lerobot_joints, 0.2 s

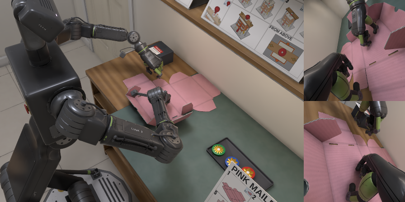R joints 55 27 -84 96 40 -49 32, 465 7 798, 1 2 -100, 70 71 2, 22, tips 17 21 106, 17 72 107, 6 43 74, -10 40 66, -22 39 59. L joints 59 45 -73 80 103 -45 -62, 542 162 850, 19 -9 -98, -22 97 -14, 22, tips 16 -21 106, 17 -73 107, 6 -44 74, -10 -40 66, -21 -39 59. Torso joints 441. Base. Camera -70 -857 1893, 35 60 -72, 86 -51 -1
{"right_j1.pos": 55.5, "right_j2.pos": 27.2, "right_j3.pos": -83.9, "right_j4.pos": 95.8, "right_j5.pos": 39.9, "right_j6.pos": -48.8, "right_j7.pos": 31.7, "right_grip.pos": 23, "right_thumb_x.pos": 16.9, "right_thumb_y.pos": 21.1, "right_thumb_z.pos": 105.8, "right_index_x.pos": 16.6, "right_index_y.pos": 72.4, "right_index_z.pos": 107.3, "right_middle_x.pos": 6.2, "right_middle_y.pos": 43.3, "right_middle_z.pos": 74.3, "right_ring_x.pos": -9.7, "right_ring_y.pos": 40.0, "right_ring_z.pos": 66.0, "right_little_x.pos": -21.6, "right_little_y.pos": 39.5, "right_little_z.pos": 59.4, "left_j1.pos": 58.9, "left_j2.pos": 44.9, "left_j3.pos": -72.8, "left_j4.pos": 80.5, "left_j5.pos": 102.5, "left_j6.pos": -45.4, "left_j7.pos": -62.2, "left_grip.pos": 23, "left_thumb_x.pos": 16.3, "left_thumb_y.pos": -21.2, "left_thumb_z.pos": 106.3, "left_index_x.pos": 16.6, "left_index_y.pos": -72.7, "left_index_z.pos": 107.1, "left_middle_x.pos": 6.3, "left_middle_y.pos": -43.9, "left_middle_z.pos": 74.1, "left_ring_x.pos": -9.9, "left_ring_y.pos": -40.0, "left_ring_z.pos": 66.0, "left_little_x.pos": -21.2, "left_little_y.pos": -39.0, "left_little_z.pos": 59.2, "t1.pos": 441.0, "forward.pos": 0.0, "left.pos": 0.0, "turn_left.pos": 0.0}

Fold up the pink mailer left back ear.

{"right_j1.pos": 54.8, "right_j2.pos": 26.9, "right_j3.pos": -84.6, "right_j4.pos": 94.4, "right_j5.pos": 39.8, "right_j6.pos": -48.2, "right_j7.pos": 31.3, "right_grip.pos": 25, "right_thumb_x.pos": 18.0, "right_thumb_y.pos": 22.0, "right_thumb_z.pos": 106.9, "right_index_x.pos": 15.5, "right_index_y.pos": 78.0, "right_index_z.pos": 111.2, "right_middle_x.pos": 6.2, "right_middle_y.pos": 43.3, "right_middle_z.pos": 74.4, "right_ring_x.pos": -9.7, "right_ring_y.pos": 40.0, "right_ring_z.pos": 65.5, "right_little_x.pos": -21.1, "right_little_y.pos": 39.4, "right_little_z.pos": 58.8, "left_j1.pos": 56.4, "left_j2.pos": 42.4, "left_j3.pos": -73.4, "left_j4.pos": 74.8, "left_j5.pos": 99.9, "left_j6.pos": -38.4, "left_j7.pos": -63.6, "left_grip.pos": 23, "left_thumb_x.pos": 17.0, "left_thumb_y.pos": -20.8, "left_thumb_z.pos": 105.8, "left_index_x.pos": 16.6, "left_index_y.pos": -72.7, "left_index_z.pos": 107.1, "left_middle_x.pos": 6.3, "left_middle_y.pos": -43.9, "left_middle_z.pos": 74.2, "left_ring_x.pos": -9.9, "left_ring_y.pos": -39.9, "left_ring_z.pos": 65.1, "left_little_x.pos": -21.0, "left_little_y.pos": -39.1, "left_little_z.pos": 59.3, "t1.pos": 439.8, "forward.pos": 0.3, "left.pos": -0.1, "turn_left.pos": 0.0}
